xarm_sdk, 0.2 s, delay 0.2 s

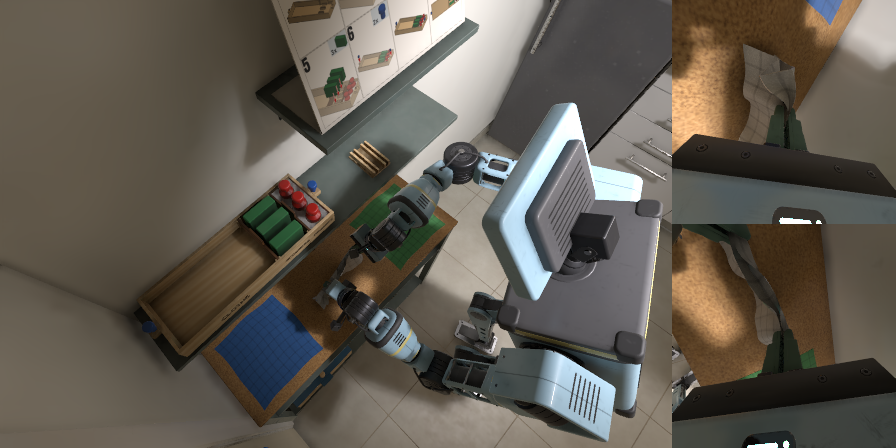R 601 26 846, 47 5 -88, 85 -31 43, 3. L 633 160 810, 66 -27 -70, 72 -5 69, 3. Base. Camera 415 451 1978, 22 -38 -90, -90 -43 -4
right.set_servo_cartesian([600.7, 25.6, 845.5, 154.1, -10.8, 75.3])
right.set_gripper_position(22)
left.set_servo_cartesian([633.0, 159.9, 809.5, 135.3, 9.0, 77.1])
left.set_gripper_position(26)
base.move(0.0, 0.0, 0.0)

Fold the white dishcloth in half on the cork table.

right.set_servo_cartesian([606.9, 23.4, 847.0, 151.8, -10.4, 75.7])
right.set_gripper_position(15)
left.set_servo_cartesian([652.0, 162.8, 836.8, 147.1, 2.6, 72.7])
left.set_gripper_position(46)
